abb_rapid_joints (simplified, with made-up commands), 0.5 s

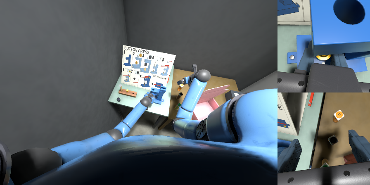R joints 35 12 118 10 -103 152, 490 -461 242, 45 -12 -88, -8 -99 9, 94. L joints -47 15 69 -10 -37 14, 511 -213 53, 58 -47 -67, -62 -78 1, 34. Torso joints 803. Base. Camera 97 -12 859, 50 -9 -86, -17 -99 0
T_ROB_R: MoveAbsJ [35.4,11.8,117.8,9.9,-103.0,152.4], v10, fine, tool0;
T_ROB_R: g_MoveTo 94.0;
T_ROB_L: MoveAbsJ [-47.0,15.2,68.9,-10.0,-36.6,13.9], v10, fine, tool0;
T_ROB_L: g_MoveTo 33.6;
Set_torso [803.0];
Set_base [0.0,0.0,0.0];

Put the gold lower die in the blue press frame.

T_ROB_L: MoveAbsJ [-47.0,15.7,65.9,-10.7,-34.2,14.8], v30, fine, tool0;
T_ROB_L: g_MoveTo 1.1;
